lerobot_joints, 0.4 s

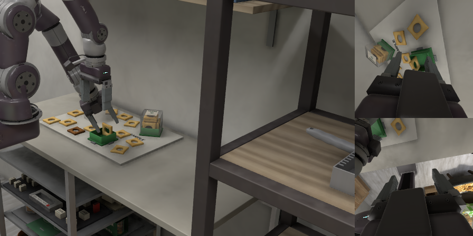R joints 0 3 17 127 0 33 0, 333 -191 249, 0 0 -100, 0 -100 0, 94. L joints -35 29 50 75 -80 6 -9, 472 -77 94, 41 -17 -90, -74 51 -44, 63. Torso joints 811. Base. Camera -572 -1322 796, 70 60 -38, 67 -74 5
{"right_j1.pos": 0.2, "right_j2.pos": 2.7, "right_j3.pos": 17.3, "right_j4.pos": 126.7, "right_j5.pos": -0.1, "right_j6.pos": 33.3, "right_j7.pos": -0.2, "right_grip.pos": 100, "left_j1.pos": -35.4, "left_j2.pos": 28.7, "left_j3.pos": 49.9, "left_j4.pos": 74.6, "left_j5.pos": -80.2, "left_j6.pos": 5.6, "left_j7.pos": -9.2, "left_grip.pos": 67, "t1.pos": 810.9, "forward.pos": 0.0, "left.pos": 0.0, "turn_left.pos": 0.0}

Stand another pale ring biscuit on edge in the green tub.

{"right_j1.pos": 0.3, "right_j2.pos": 2.8, "right_j3.pos": 17.3, "right_j4.pos": 126.6, "right_j5.pos": -0.1, "right_j6.pos": 33.3, "right_j7.pos": -0.2, "right_grip.pos": 100, "left_j1.pos": -31.7, "left_j2.pos": 36.2, "left_j3.pos": 40.8, "left_j4.pos": 79.5, "left_j5.pos": -64.8, "left_j6.pos": -11.0, "left_j7.pos": 7.4, "left_grip.pos": 67, "t1.pos": 810.9, "forward.pos": -0.1, "left.pos": -0.2, "turn_left.pos": 0.0}
